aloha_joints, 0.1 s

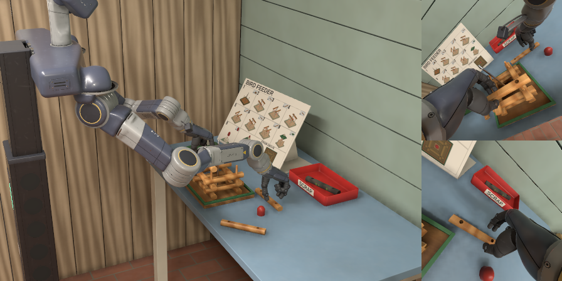R joints 34 59 -76 53 45 -45 20, 674 -248 38, 0 0 -100, 100 5 0, 37, tips 15 21 125, 24 72 125, 7 73 126, -10 40 66, -21 39 60. L joints 0 48 -67 91 6 -95 69, 488 -59 141, 7 0 -100, -100 -4 -7, 17, tips 14 -28 124, 24 -60 125, 7 -60 125, -10 -43 56, -22 -42 51. Torso joints 602. Base. Camera -254 -1771 1021, 38 84 -40, 91 -41 1
[0.001, 0.842, -1.172, 1.590, 0.105, -1.660, 1.206, 0.17, 0.014, -0.028, 0.124, 0.024, -0.060, 0.125, 0.007, -0.060, 0.125, -0.010, -0.043, 0.056, -0.022, -0.042, 0.051, 0.602, 1.028, -1.335, 0.917, 0.794, -0.794, 0.344, 0.38, 0.015, 0.021, 0.125, 0.024, 0.072, 0.125, 0.007, 0.073, 0.126, -0.010, 0.040, 0.066, -0.021, 0.039, 0.060, 0.602, 0.000, 0.000, 0.000]

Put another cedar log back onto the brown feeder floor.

[-0.001, 0.834, -1.173, 1.581, 0.100, -1.653, 1.212, 0.02, 0.017, -0.049, 0.117, 0.022, -0.049, 0.122, 0.006, -0.051, 0.121, -0.010, -0.043, 0.056, -0.021, -0.041, 0.051, 0.602, 1.028, -1.335, 0.918, 0.794, -0.794, 0.345, 0.38, 0.016, 0.021, 0.125, 0.024, 0.073, 0.125, 0.007, 0.073, 0.126, -0.010, 0.040, 0.066, -0.022, 0.039, 0.059, 0.602, 0.000, 0.000, 0.000]
